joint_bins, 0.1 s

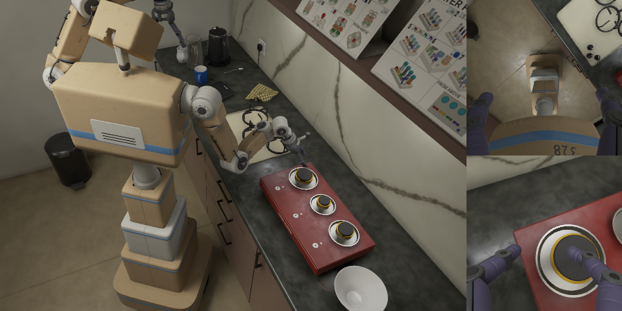R joints -3 19 28 99 49 -79 92, 256 -675 163, 13 -56 -82, -97 -23 0, 57, tips 0 -37 146, 0 36 146. L joints 158 -19 -142 63 0 88 -48, 347 -14 598, 0 0 -100, 0 -100 0, 126, tips 0 75 146, 0 -74 147. Torso joints 721. Base. Camera -925 -585 1333, 68 14 -72, 23 -97 3

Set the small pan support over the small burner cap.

133 131 113 125 132 128 130 117 128 128 128 128 128 128 128 128 128 128 128 128 128 255 128 128 128 128 128 128 128 128 128 128
